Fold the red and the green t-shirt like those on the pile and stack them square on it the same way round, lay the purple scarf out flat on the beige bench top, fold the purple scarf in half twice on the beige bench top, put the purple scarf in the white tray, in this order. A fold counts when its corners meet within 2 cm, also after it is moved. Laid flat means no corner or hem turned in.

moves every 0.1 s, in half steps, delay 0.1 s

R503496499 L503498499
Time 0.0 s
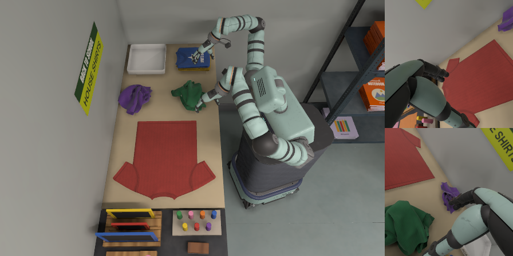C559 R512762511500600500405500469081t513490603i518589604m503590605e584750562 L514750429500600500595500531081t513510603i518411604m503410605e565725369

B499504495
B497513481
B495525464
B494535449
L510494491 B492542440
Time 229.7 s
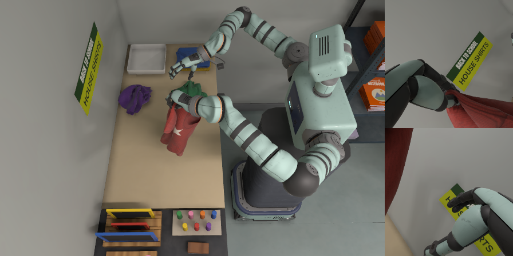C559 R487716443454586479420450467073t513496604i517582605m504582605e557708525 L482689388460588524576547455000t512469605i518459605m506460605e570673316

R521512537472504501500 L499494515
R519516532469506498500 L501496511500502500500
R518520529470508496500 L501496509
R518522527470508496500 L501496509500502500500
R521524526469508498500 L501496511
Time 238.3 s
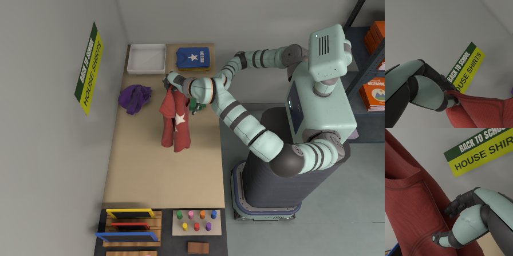C559 R493745419471524407405486527031t513519604i517561605m504564605e562766513 L479687404462589526573546450000t512469605i518459605m506460605e562671328

R499502485
hold
R503498499
hold
hold
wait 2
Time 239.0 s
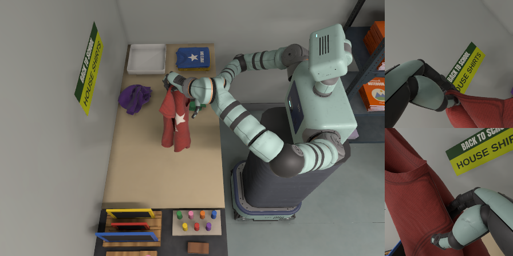C559 R492746416471524407405486527039t513513605i517565605m504565605e561767510 L479687404462589526573546450000t512469605i518459605m506460605e562671328

hold
R502498501
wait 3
Rt500506500i500495500m500496500
hold
Rm500496500
Rt500505500i500495500m500496500
Rt500504500i500495500m500496500
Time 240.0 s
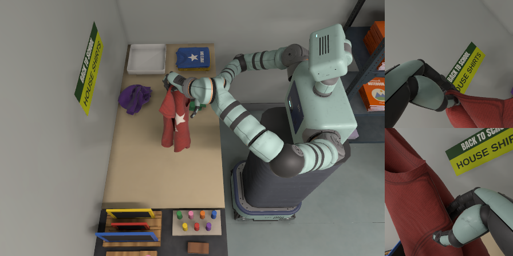C559 R492746416470524407405486527029t513519605i517560605m504561605e561767510 L479687404462589526573546450000t512469605i518459605m506460605e562671328

Rt500504500i500495500m500496500
Rt500505500i500495500m500496500
Rt500505500i500495500m499496500
Rt500505500i500495500m499496500
Rt500505500i500495500m500496500
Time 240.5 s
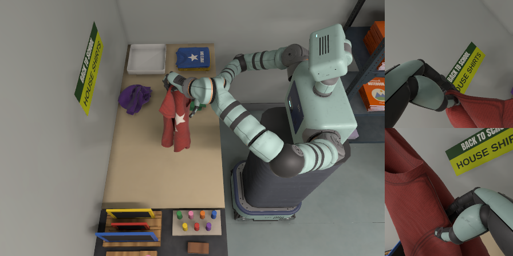C559 R492746416470524407405486527016t513525605i517553605m503555605e561767510 L479687404462589526573546450000t512469605i518459605m506460605e562671328

Rt500505500i500495500m500496500
Rt500505500i500495500m500496500
Rt500505500i500495500m500496500
Rt500505500i500494500m500495500
Rt500506499i500494499m500495500
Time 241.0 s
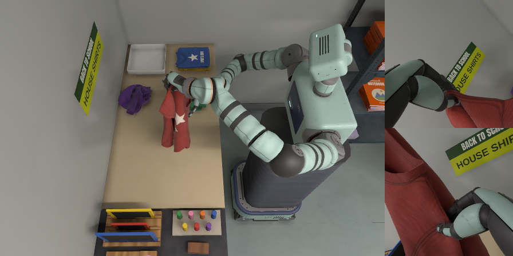C559 R492746416470524407405486527003t513532605i517546606m503549605e561767510 L479687404462589526573546450000t512469605i518459605m506460605e562671328

Rt500506499i500493498m500495500
Rt500507499i500493498m500495500
Rt500502499i500498499m500495500
Rm500495500
Rm500494500
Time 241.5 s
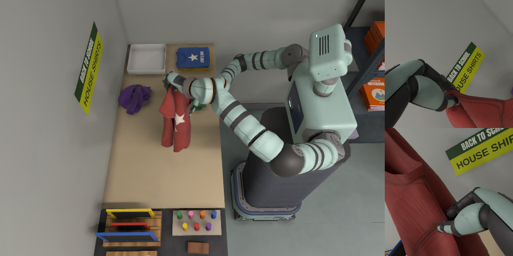C559 R492746416470524407405486527000t513532606i518543606m503543606e561767510 L479687404462589526573546450000t512469605i518459605m506460605e562671328

Rt501514496i499493497m500498498
Rt502522492i499488495m501497496
Rt503528488i498484492m501495495
hold
Ri496486493
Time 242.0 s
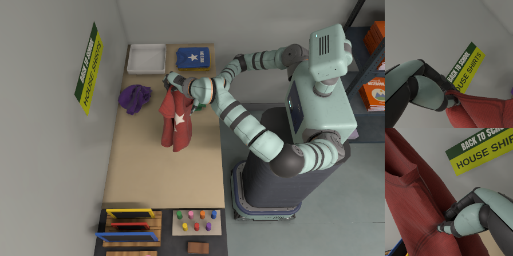C559 R492746416470524407405486527000t513534605i520541605m504541604e561767510 L479687404462589526573546450000t512469605i518459605m506460605e562671328

Rt503525489
hold
hold
hold
hold
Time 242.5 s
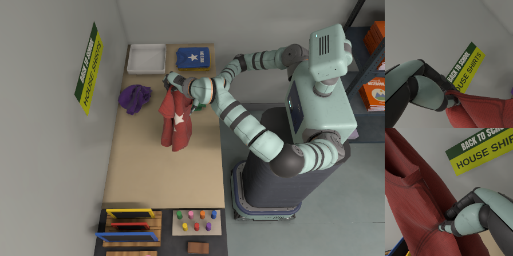C559 R492746416470524407405486527000t512535605i518542605m503542604e561767510 L479687404462589526573546450000t512469605i518459605m506460605e562671328

hold
hold
hold
Ri498483492
hold
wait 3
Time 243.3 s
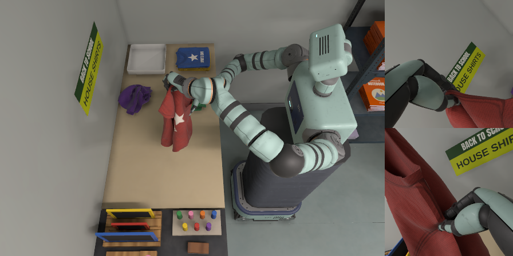C559 R492746416471524407405486527000t512535605i519542606m503541604e561767510 L479687404462589526573546450000t512469605i518459605m506460605e562671328

hold
hold
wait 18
R495494509508502503500 L496500494502498501500
R485492518515502505500 L489504488501496503500
R477490524521502507500 L481508481501494503500
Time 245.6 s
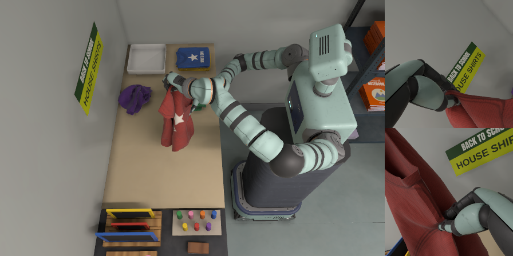C559 R491746417470526408405485527000t512535605i519542606m503541604e561766511 L478687404462588527573547451000t512469605i518459605m506460605e562671328

R471486528527504509500 L476510477501494503500
R467484529528504510500 L474512476501492504500
R466482526527504509500 L474512476501492504500
R466480526526504511500 L472512476501492503500
R464480526528504512500e480446508 L472514478501492503500
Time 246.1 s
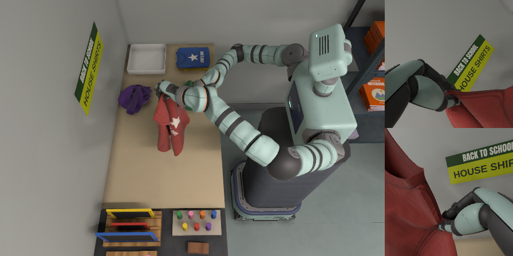C559 R482743425464543417407471525000t512536605i519542606m503541604e556753516 L471691398457587525575549456000t512469605i518459605m506460605e561674327

R463478523528504510500 L471516480503492503500
R461478521527506509500 L470516477502492505500
R460478518527506509500 L468514476501492504500
R460476518528504510500 L467516478501492503500
R459476516527504509500 L467516478502492505500e485510512
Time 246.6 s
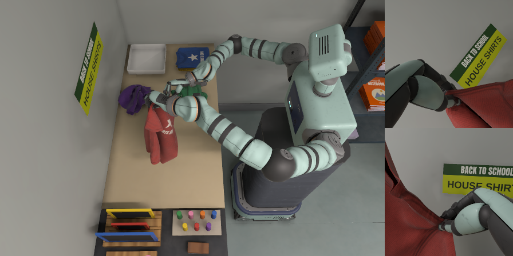C559 R471739431456559432412457519000t512536605i519542606m503541604e551740516 L461696392453585523577552462000t512469605i518459605m506460605e558677327

R458474513527504509500 L467518478502490507500
R456472512527504509500 L467518480502490507500
R454470512526504511500 L464518481502488507500
R450470510526504511500 L462520481502488507500
R448468510527504509500e478456465 L460522480502490507500
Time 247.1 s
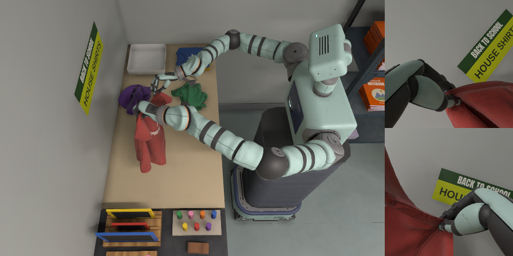C559 R456732436447571453417444508000t512536605i519542606m503541604e545727510 L449702385446582519577557471000t513469605i518459605m506460605e553681331

R449466508525504508500e479458461 L460522480502490507500
R446462509526504511500e481462458 L460522480503488510500
R445462507526504511500e479462449 L460524482503488510500
R443462506527504509500 L458526481502488507500
R442460503527504509500 L455524483502488507500
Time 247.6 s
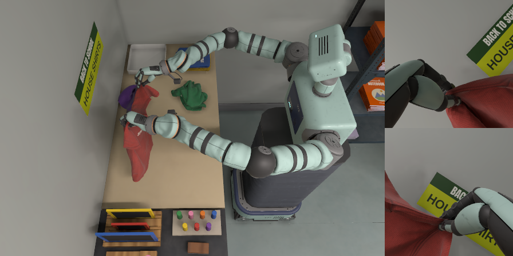C559 R441725439441575471422437498000t512536605i519542606m503542604e541718501 L438709380440578516575562480000t513469605i518459605m506460605e548688334

R444460502524504510500 L457524483501488509500
R455466502518504508500 L467520487502492507500
R470476500515504507500 L479512493501494504500
R489486501 L492502497
R502492501
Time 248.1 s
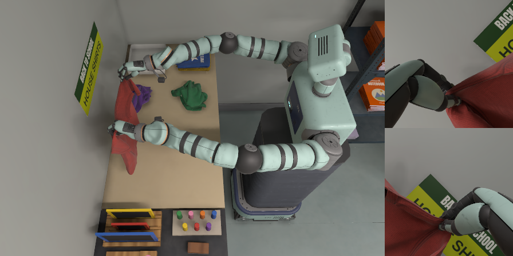C559 R426716440434574488427433486000t512536605i519542606m503542604e537710483 L426716376434575511574567487000t513469605i518459605m506460605e542697342

hold
hold
L506500500
hold
R506500500
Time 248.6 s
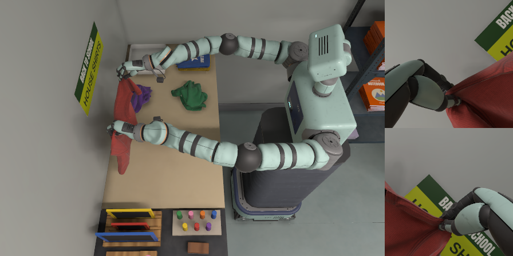C559 R426715440434574488427433487000t512536605i519542606m503542604e537710482 L426715376434574511573567487000t513469605i518459605m506460605e542698343

R508500501
hold
hold
hold
hold
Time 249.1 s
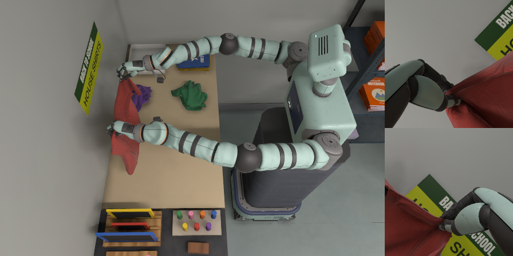C559 R426716440434574488427433487000t512536605i519542606m503542604e537710483 L426715376434574511573567487000t513469605i518459605m506460605e542698342

hold
hold
hold
hold
hold
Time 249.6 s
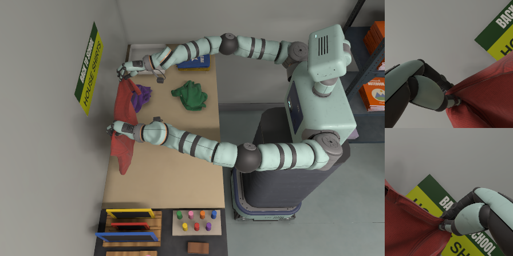C559 R426716440434574488427433487000t512536605i519542606m503542604e537710483 L426716376434574511573567487000t513469605i518459605m506460605e542698342

hold
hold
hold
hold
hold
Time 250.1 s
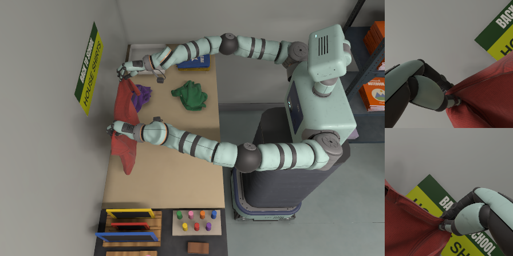C559 R426716440434574488427433487000t512536605i519542606m503542604e537710483 L426716376434574511573567487000t513469605i518459605m506460605e542698342

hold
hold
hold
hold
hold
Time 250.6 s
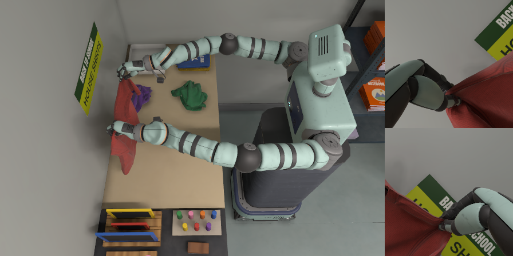C559 R426716440434574488427433487000t512536605i519542606m503542604e537710483 L426716376434574511573567487000t513469605i518459605m506460605e542698342

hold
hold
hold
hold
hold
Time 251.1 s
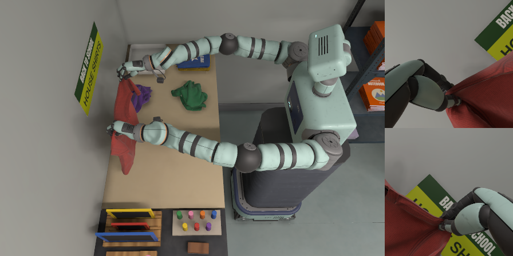C559 R426716440434574488427433487000t512536605i519542606m503542604e537710483 L426716376434574511573567487000t513469605i518459605m506460605e542698342

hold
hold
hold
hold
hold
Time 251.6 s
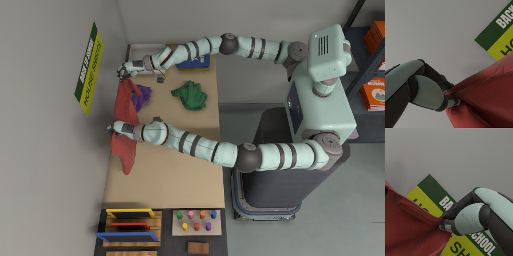C559 R426716440434574488427433487000t512536605i519542606m503542604e537710483 L426716376434574511573567487000t513469605i518459605m506460605e542698342

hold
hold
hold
R506510500507496498500 L506510500494502500500
R506524502516494497500 L507526498486506497500
R506536502523492495500 L507540498480510495500e498506512
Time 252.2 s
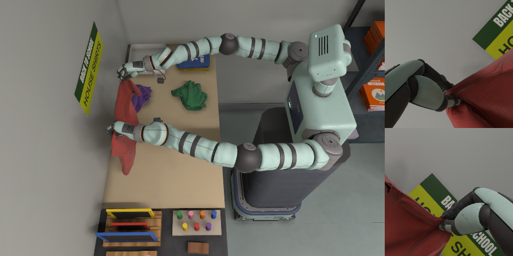C559 R426718440435575490427434483000t512536605i519542606m503542604e537710483 L426718376435575509573566484000t513469605i518459605m506460605e542698343

R506546502525488494500 L508546501476512496500e495508513
R508548501523486495500 L513548500475512494500e495512509
R515548501521488494500 L519550500479512493500
R531548502517486493500e503512528 L534552501483514494500
R546546501513484494500e507506547 L548548502487514494500e509508455
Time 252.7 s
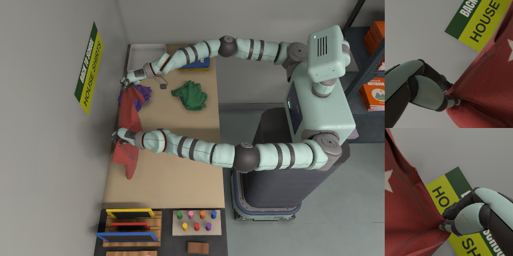C559 R427732441439580500427444462000t512536605i519542606m503542604e537714483 L427732375439579501574557463000t513469605i518459605m506460605e541700344

R554546502510486495500 L559548501489514494500
R559548501510486495500 L561548502489514496500
R557546500510490497500 L559548501491510497500
R553544499508494501500 L554546502494506500500
R553542499508496503500 L554544502493506502500
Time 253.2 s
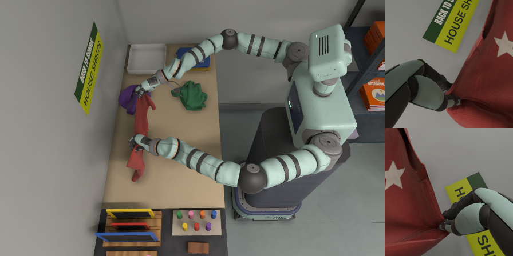C559 R441745441442581501430451448000t512536605i519542606m503542604e540717498 L441745375442581499571549449000t512469605i518460605m506460605e545704328

R555542500508496503500 L554542502493504502500
R555538500508496501500 L555538500493504502500
R554538502508496501500 L557536500493504502500
R557538500506496502500 L557538500493504502500
R557538500506496502500 L554538502493504502500
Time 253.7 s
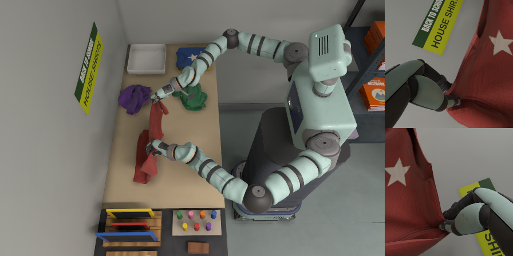C559 R456757441440580505433453442000t512536605i519542606m503542604e544726509 L456757375440580495567547443000t512469605i518460605m506460605e550715315

R554538502508496503500 L554538502493504502500
R553538499508496503500 L554540502493504502500
R553538499506496502500e515524518 L554538502495504502500e515526480
R555538500503498503500e517526518 L555538500497502503500e517526481
R555538500503498503500 L555538500496502505500
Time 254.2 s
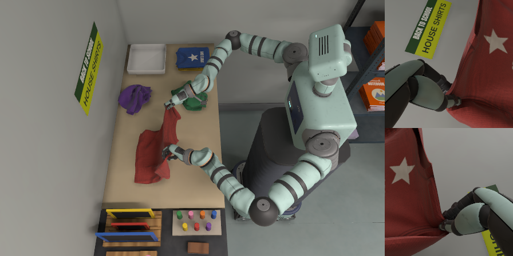C559 R470768441437578507437455437000t512536605i519542606m503542604e549734516 L471768376438578493564546438000t512469605i518460605m506460605e555723308

R554538502505498504500 L554538502494502504500
R554538502505498504500 L554540502495502502500
R555538500503498503500 L555538500497502503500
R555538500503498503500 L555536500497502503500
R552536501505498504500 L552536501495502502500e516526491
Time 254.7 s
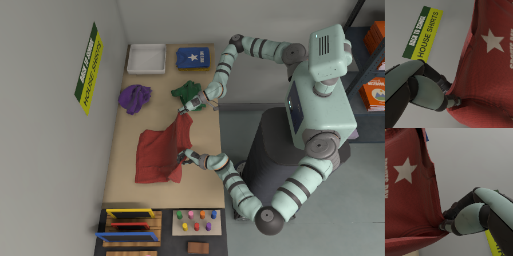C559 R486781441434575509440455434000t512536605i519542606m503542604e556746521 L487781376434575491561546435000t512469605i518460605m506460605e562734302

R542528502 L542530502e510520495
R527518501502500501500 L529520501497500501500e508516496
R515508501 L515508501
L504500499
hold
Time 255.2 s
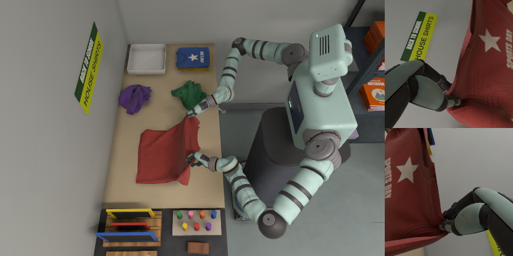C559 R493785441433574510440455433000t512536605i519542606m503542604e559750522 L493786376434574489560545434000t512469605i518460605m506460605e564737301

R502498501
hold
hold
R502496501 L502496501
R500496500 L499496502
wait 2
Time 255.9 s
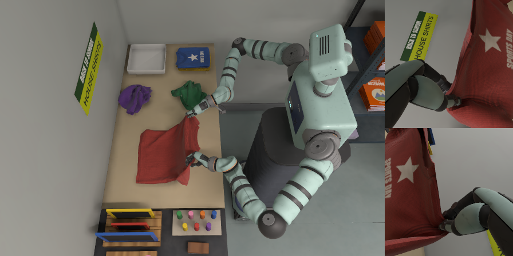C559 R493786441433574510440455433000t512536605i519542606m503542604e559750522 L493786376434574489561545434000t512469605i518460605m506460605e564737301

R502496501
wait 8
R510500501503500503500 L513508500499502502500
R520502503504500506500e503504503 L521522501500502506500
R527506503504500506500 L527532503499500508500
R531510502506498506500 L530538506499500508500
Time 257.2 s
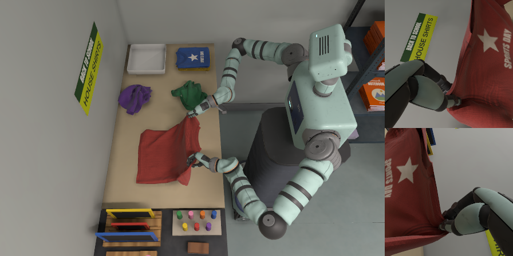C559 R494786441432572511441455433000t512536605i519542606m503542604e560751522 L495788376432573490559546434000t512469605i518460605m506460605e565740300

R530512504506500508500 L531542508499500508500
R527514507506500508500 L528544510499500508500e511544510
R523516514506500506500 L524544517502498507500e505544516
R521516520504500506500 L523544525502498507500
R523518520504500506500 L523542527502498507500
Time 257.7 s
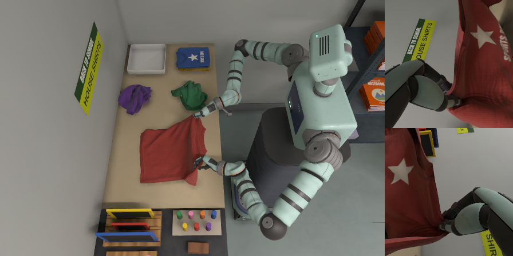C559 R502791444427567515445455430000t512536605i519542606m503542604e565756525 L502802380427567490556551435000t512469605i518460605m506460605e569756304

R523520518504500506500 L523540527502498507500
R525526513504500506500 L524540517504498506500
R528530505502500507500 L528538505506496506500
R532536500502500507500e520526496 L532536498508496507500e525532508
R535540497501502504500e519530494 L534532493508496507500
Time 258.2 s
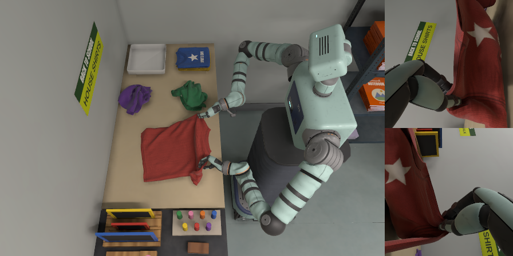C559 R507797447424563517447454429000t512536605i519542606m503542604e570760527 L508812384423563490554556438000t512469605i518460605m506460605e573767308

R532542492496502505500e521538488 L532524486509496505500
R529542484492504506500e521544482 L529516478509496503500
R524540472489504502500 L524510468509496503500
R522538465489506502500 L521510463509494503500
R523536470488506504500 L522508465509494503500
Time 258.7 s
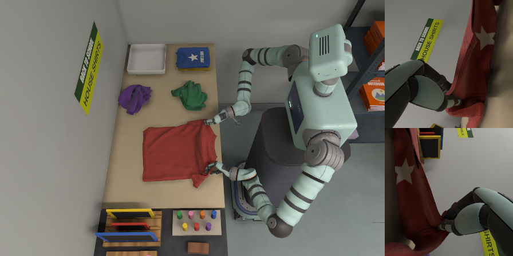C559 R515809444422560515447448433000t512536605i519542606m503542604e576771522 L516819379421561492554564445000t512469605i518460605m506460605e581771306

R522532478486506504500 L522506474508496503500
R523526489482506502500 L522504484510496501500
R522524497481506500500 L522504491511494499500
R523522500481506500500 L523504495511494499500
R523518501480506502500 L522504497513494500500
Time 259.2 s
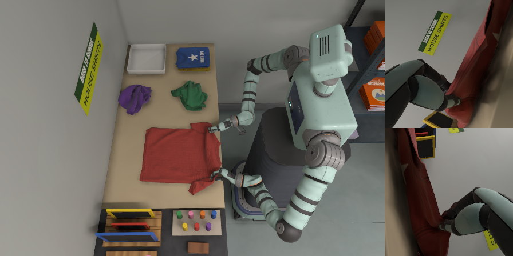C559 R521818438421560511445438444000t512536605i519542606m503542604e583782516 L522821373420560494556569454000t512469605i518460605m506460605e588773303

R523514501481506500500e523514493 L524506498513494498500
R523512501481506500500e521512494 L523504500513494498500
R524510504481508500500e525514496 L523504501511494498500
R523510506482508498500 L524506504511494498500
R525508508482508498500 L523504506511494498500e513512506
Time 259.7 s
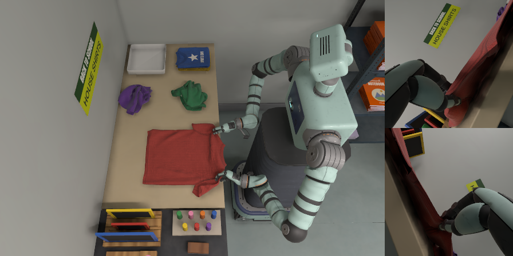C559 R527823438422562505441429460000t512536605i519542606m503542605e591786514 L528824372422562497559573466000t513469605i518460605m506460605e594776304

R524506510482506498500 L523504508511496498500
R518502510486504497500 L518504508509496499500
R512500508490504499500 L513502506506496500500
L508500503
hold
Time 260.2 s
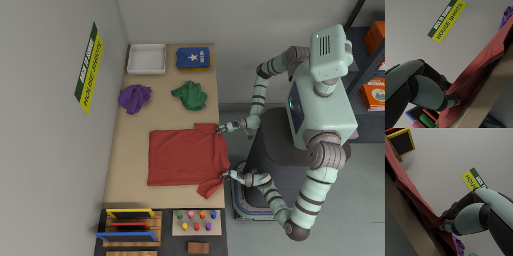C559 R532825441423564500438426474000t512536605i519542606m503542605e597788515 L533825374423564499562575476000t513469605i518460605m506460605e598779305

L502496501
hold
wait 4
Rt503520491i497486494m501495498 Lt502478491i498513494m498505497
Rt502506497i499498498m500504500 Lt501491496i500501499m498496500
Rt501488500i499514501m500512500 Lt500507499i500484502m499487501
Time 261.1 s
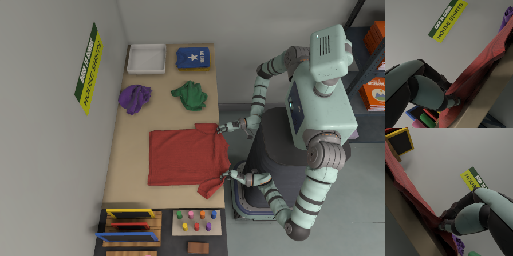C559 R532825441423564500438426475000t513536605i520542606m504542605e597788515 L533825374423564499562575476000t512469605i518460605m504460605e598779305

Rt500481500i499517500m500516501 Lt500515500i500479501m500477502
Rt501479499i498520499m500515500 Lt501517500i499479499m500480500
Rt500487499i499513498m500511500 Lt500512500i499488498m500489499
Rt500495500i499506499m500506500 Lt500504500i500496499
Ri500501500
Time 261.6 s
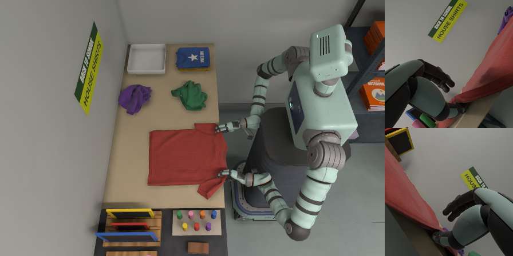C559 R532825441423564500438426475032t513516604i518562605m504561605e597788515 L533825374423564499562575476033t513484604i517438605m504438605e598779305

hold
hold
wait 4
R504498499498500499500 L504498499501500498500
R511498499499500496500 L509496499500500494500
R516496501500500494500 L515496499501500492500
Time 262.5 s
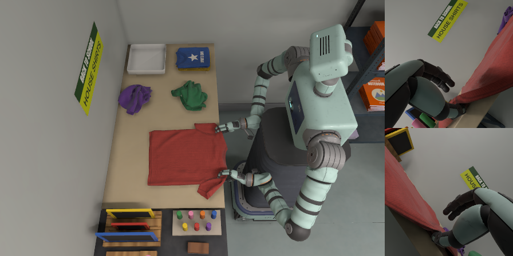C559 R533825440424565499437426475033t513516605i518562605m504562605e598788515 L533825374424565500563574476033t513484605i518438605m504438605e598779305

R522496503498500493500 L520496498501500492500
R524496504499500491500 L523494495501500492500
R525496506499500491500 L523494493499500491500
R525494508501500492500 L524494491499500491500
R523494512501500492500 L523496489501500492500
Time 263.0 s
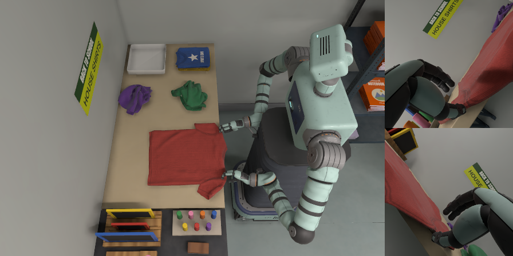C559 R539825442429571499432431476033t513516605i518562605m504562605e601788517 L539825373430571500569568476033t513484605i518438605m504438605e601777302

R519496513500500494500 L520496490500500494500
R514496509499500496500 L515496493500500494500
R511496506499502496500 L510496495
Le495494496
hold
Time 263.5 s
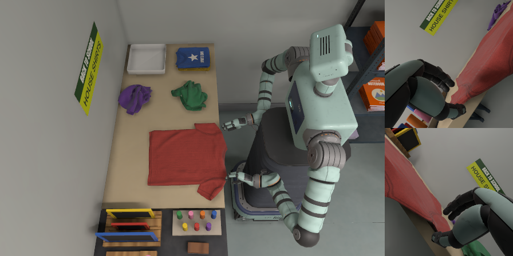C559 R543825444433574500428435476033t513516605i518562605m504562605e604786520 L543825371433575500573565476033t513484605i518438605m504438605e603774299

L500498500
hold
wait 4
R497482503498492495500e481482519 L500480500504506495500
R492464504492486491500e469464536 L496462499508514490500
R485450506490480486500e461450546 L489452501509520486500
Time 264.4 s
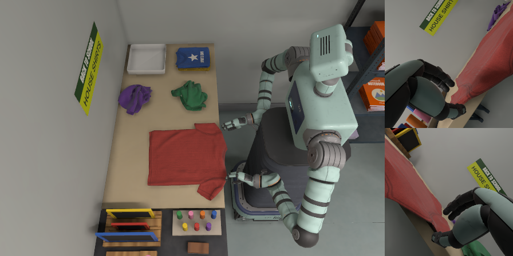C559 R542822444435576496427436474033t513516605i518562605m504562605e601782524 L543822371435576503573563475033t513484605i518438605m504438605e601770296

R478442507489476483500e453436552 L482442502511524485500
R471438509489476482500e450426548 L477438505510524482500
R465436509493478483500e448422541 L471436509506524481500
R458438511499484483500e444422529 L459438520500524481500
R449438512505490485500e440420520 L444438527491524482500
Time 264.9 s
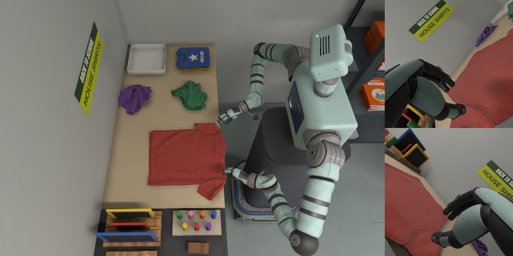C559 R536809445449583478424445465033t513516605i518562605m504562605e590767534 L538809373450584521576554465033t513484605i518438605m504438605e592753289

R438436515507490485500 L432436538489524483500
R432438519510490484500 L424436548489524483500
R431440523510492484500 L426436555487524481500
R430440525508492484500 L433438560487524481500
R437444525508492484500 L451442564489522483500e417408563
